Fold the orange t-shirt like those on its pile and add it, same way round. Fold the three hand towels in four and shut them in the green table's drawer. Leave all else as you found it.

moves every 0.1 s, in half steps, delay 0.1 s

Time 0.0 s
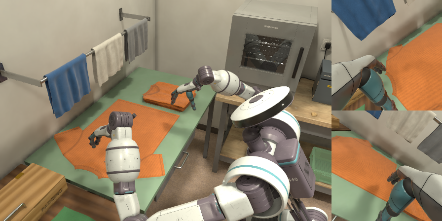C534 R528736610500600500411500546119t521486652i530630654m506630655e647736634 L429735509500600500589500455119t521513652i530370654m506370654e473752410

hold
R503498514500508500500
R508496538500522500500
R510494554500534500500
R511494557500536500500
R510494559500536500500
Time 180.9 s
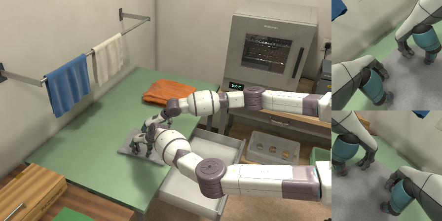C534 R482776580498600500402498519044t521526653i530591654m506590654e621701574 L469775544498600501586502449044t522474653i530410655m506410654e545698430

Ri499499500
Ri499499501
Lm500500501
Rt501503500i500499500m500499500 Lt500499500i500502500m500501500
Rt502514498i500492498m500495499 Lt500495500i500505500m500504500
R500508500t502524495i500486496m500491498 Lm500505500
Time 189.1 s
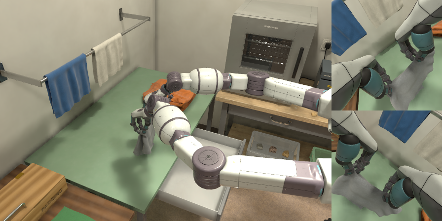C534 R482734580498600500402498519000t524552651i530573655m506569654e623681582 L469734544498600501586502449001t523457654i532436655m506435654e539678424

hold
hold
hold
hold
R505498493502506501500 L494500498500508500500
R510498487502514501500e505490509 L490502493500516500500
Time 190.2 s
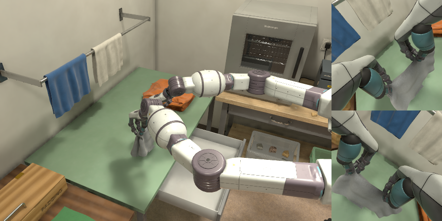C534 R485735574498600501408498539000t523552651i530573655m506570654e624680584 L465735542498600501573502431000t523457654i532436655m506436654e539680422

R509514463500532500500 L474512489502532501500
R506518459501534498500e478502480 L473518491500534500500
R504522456501534498500e472500475 L473520493500534500500
R501526457501532498500e469510470 L473528491500534500500
R500536459501530498500e471518466 L474534489500530500500
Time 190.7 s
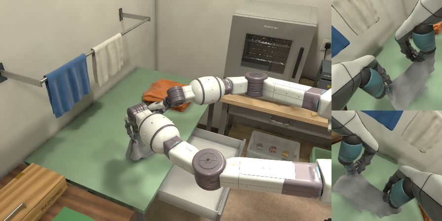C534 R487740564498600501424498565000t523552651i530572655m506570654e620681580 L458739539499600501549502413000t524457654i532436655m506437653e540683426

R495540465500520500500m501490495e474518469 L478538491500520500500
R492542477500512500500 L485544489500510500500
R491548485 L489550491500506500500
R489548489501502498500 L486546492
R489544491 L486542496
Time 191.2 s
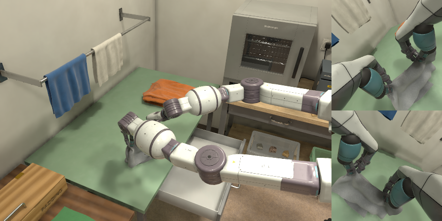C534 R486750557499600501434498575000t522552651i530572655m506570654e615687573 L454749537500600502537502407000t525457654i532436655m506437653e544687436

R491538496 L491540496499500502500
R496524498 L496524498
R500508500i499480492
hold
hold
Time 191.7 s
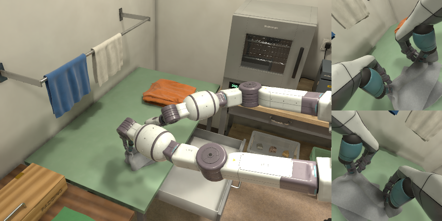C534 R484758556500600501434499575000t522552651i530572655m506570654e613691569 L452757536499600502536502407000t525457654i532436655m506438653e546689441

hold
hold
L497500501
hold
L499500502
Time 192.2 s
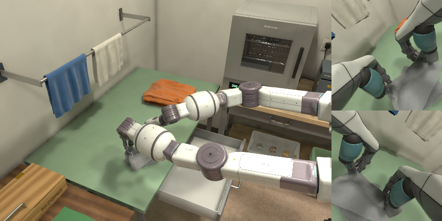C534 R484758556500600502434499575000t522552651i529572655m506570654e613691569 L451757536499600502536502407000t525457654i532436655m506438653e547689442

hold
hold
hold
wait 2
R506500492 L504498491
R512500481 L510500481
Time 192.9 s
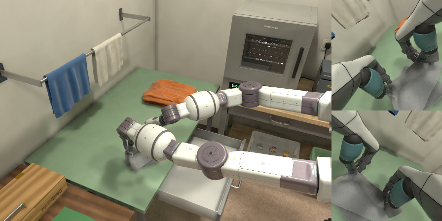C534 R484758556499600502434499575000t522552651i529572655m506570654e613691569 L451757536499600502536502407000t525457654i532436655m506438653e547689443

R516500472e504498506 L517502470
R518500468e504496506 L519502467
R521502466 L522502464
R525504463 L525502461e484510419
R526506459 L527506457e486508420
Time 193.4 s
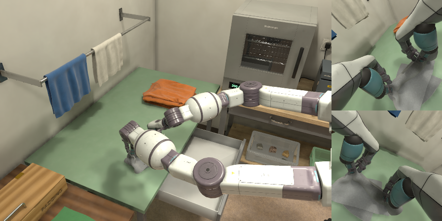C534 R488758549499600502434498575000t522552651i529572655m506570654e614691571 L455757529499600501536502407000t525457654i532436655m506438653e542694424

R525508456 L526512454e491512424
R527518457 L526520454
R525524461 L524524458
R521526466 L522524464
R517530470 L520530469
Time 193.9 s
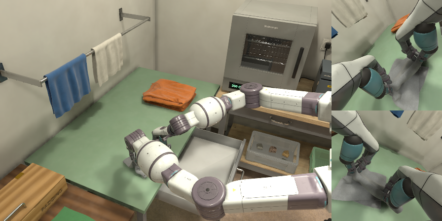C534 R495761538499600502434498575000t522552651i529572655m506570654e615694571 L462761518498600502536502407000t525457654i532436655m506438653e540697404

R515530476e500512496 L515532474
R513532479e500512496 L513532479
R509528484e501512494 L509530484
R507524488e502512494 L505524487
R504514495 L503514493
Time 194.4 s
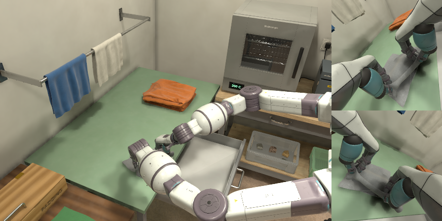C534 R499769532499600502434498575000t522552651i529572655m506570654e616699570 L466769512499600502536502407000t525457654i532436655m506438653e541701396

hold
R500500500
L500502500
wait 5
Rt502519492i500483493m500493496 Lt500471488i497518492m500504497
Rt501502498i500497497m500504499 Lt498489495i498500498m499491500
Rt499481502i500513500m500516500 Lt497510499i499479501m499477502
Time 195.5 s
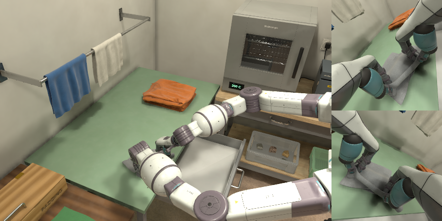C534 R499771531499600502434498575000t522552651i529572655m506570654e616699569 L467770511499600502536502407000t525457654i532436655m506438653e541702395

Rt499474502i500518500m500516500 Lt496518500i498481499m500481501
Rt499473503i500518501m500517501 Lt498522501i497476499m500480501
R499500497t500487501i500509500m500508500 Lt499518500i497482498m500490500
Rt500496500i500502500 Lt500506500i497485498
R500500500t500501500 Lt500499500i499495499
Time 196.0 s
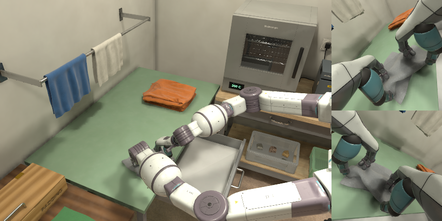C534 R499771531499600502434498575044t521526653i530590655m506589654e616699569 L467770511499600502536502407041t521474653i530412654m506412654e541702395

Li501503501
Lt500492499i502501501m500501500
Lt501488499i501504501m500503500
Lt501483497i500507499m500505499
Li500508499
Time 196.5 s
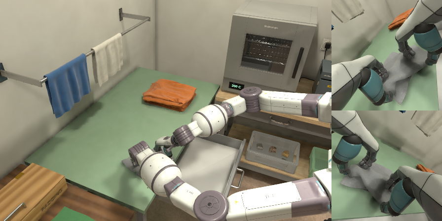C534 R499771531499600502434498575045t521525653i530591654m506591654e616699569 L467770511499600502536502407045t521473653i530405654m506410654e541702395

Lt500493499m500504500
R500498500 L500498500t500501501i500500501
R500496500 L500496500t500504502
R500490500 L500490500
R500484500 L500484500m500501500
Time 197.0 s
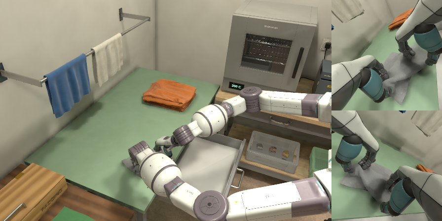C534 R499770531499600502434498575045t521525653i530591654m506591654e616699569 L467770511499600502536502407027t522461652i530412654m506416654e541702395

R500476500 L500476500t500501500
R500468500 L500470500t500502500
R500468500500498500500 L502468496500496500500t499509501i500501501m500496501
R502478501500492500500 L504476484500490500500t499511501i500498501m500493501
R504484502500484500500e513484521 L510482472501482498500i500498500e495482455
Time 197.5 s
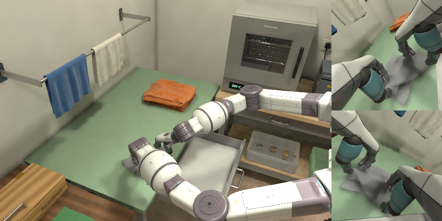C534 R499764531499600502434498575045t521525653i530591654m506591654e616697570 L467764511499600502537502407031t522465653i530411655m506416654e541699394

R506480502500476500500e519480528 L512478462501472498500t500505500
R506474502500472500500e522478529 L514470456500466500500
R506474502498470499500 L518470453500466500500
R506480501498470499500 L518474453500466500500
R505486498500470500500 L516474452498466499500
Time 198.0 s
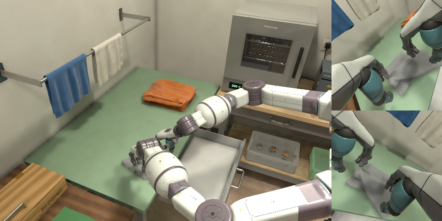C534 R500758531499600502419498559045t521525653i530591654m506591654e620692577 L470757501499600502559502419044t521474653i530409655m506410655e540694379

R502492494499472502500 L521478457498466499500
R501496492497472501500 L527482462498466499500
R504500491498470499500e514492517 L535490465498466499500
R504498491498470499500e512488514 L538492466498466499500
R502498490500472500500 L542496468498466499500
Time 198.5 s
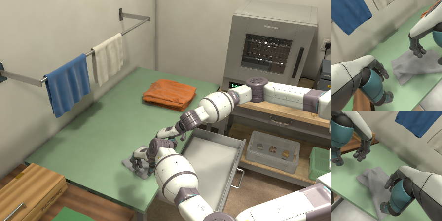C534 R501756529499600501406498535045t521525653i530591654m506591654e625690581 L476751490498600501581502442044t521474653i530409655m506410655e543693367

R502496490499472502500 L542492468500466500500
R504502491498470499500 L542496468498466499500
R502500490498470499500 L540496467498466499500e504498484
R502498490498470499500 L542494468498466499500
R502500490498472499500 L542496468498466499500
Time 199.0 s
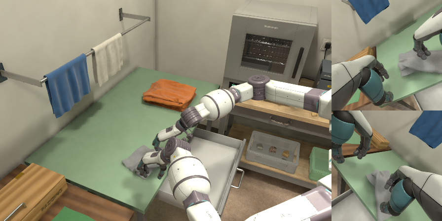C534 R502756527499600501401499511045t521525653i530591654m506591654e627689584 L486750482498600501595503467045t521474653i530409655m506410655e545693360

R502498490499472502500 L542496468497466497500
R502498490499470502500e504490506 L542496468497466497500
R504498491498470499500 L542496468496466498500
R504498491498472499500 L542496468496466498500e499502502
R501498492498474499500 L539496471498470499500e498500504
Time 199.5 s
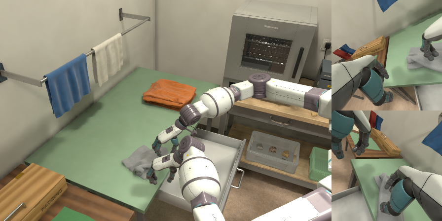C534 R502755524498600500401498483045t521525653i530591654m506591654e628687585 L497748473498600501600502499045t521474653i530409655m506410655e546695357

R501498494500478500500 L532496477498474499500
R501498494500482500500 L525498482497480497500
R500500496500488500500 L516498487497486497500
R501502498498494499500 L509500493496492498500
hold
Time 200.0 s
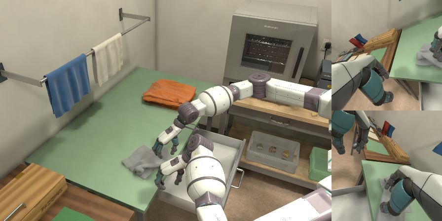C534 R503755522498600500407498463045t521525653i530591654m506591654e628687585 L506747466498600501597502524045t521474653i530409655m506410655e547696357

hold
hold
hold
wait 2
L503500499
hold
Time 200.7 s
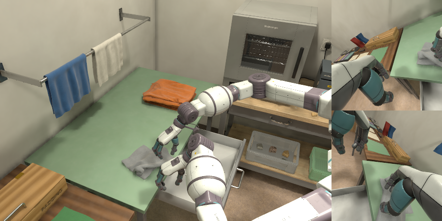C534 R503755522499600499408498462045t521525653i530591654m506591654e628687585 L507747465498600499597502525045t521474653i530409655m506410655e546696358

hold
hold
B503501500
B513503501
B526506501
B539509501
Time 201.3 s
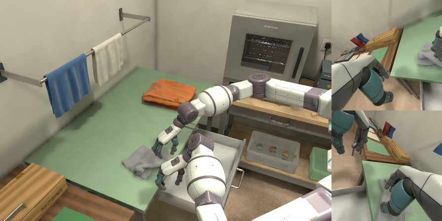C534 R503754522498600499408498462045t521525653i530591654m506591654e626687585 L507747465498600499597502525045t521474653i530409655m506410655e545696358

B550512502
L490508502501500498500 B558514503
B561515503
B561515502
B557514502
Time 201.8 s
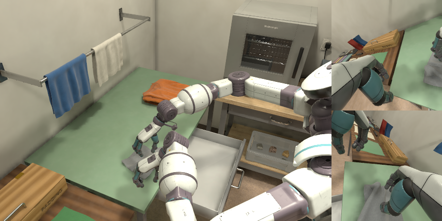C534 R474755526499600499408498461045t521525653i530591654m506591654e598687591 L478747470498600500597502526045t521474653i530409655m506410655e519696362

B550512502
B540509502
B528506501
B515504500
R507492499
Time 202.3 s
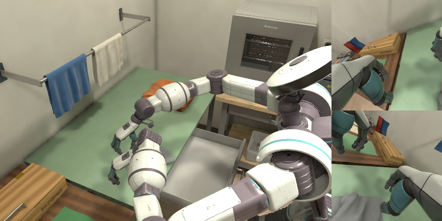C534 R448756530499600499408499461045t521525653i530591654m506591654e572687595 L452748474499600500596501526045t521474653i530409655m506410655e495696366

hold
hold
hold
hold
L497502501
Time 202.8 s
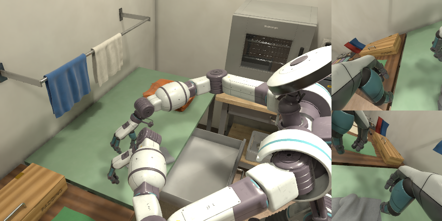C534 R448754530498600499408498461045t521525653i530591654m506591654e572687595 L453747474498600500596502526045t521474653i530409655m506410655e494696366

hold
hold
hold
hold
R499518497501496498500
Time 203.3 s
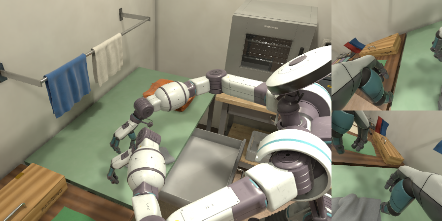C534 R448755530499600499408498461045t521525653i530591654m506591654e571687595 L452747474498600500596502526045t521474653i530409655m506410655e493696367

R498536495501490498500
R497548492501486498500
R496550494501486498500
R497550492501486498500
R497550492503486499500e488520482
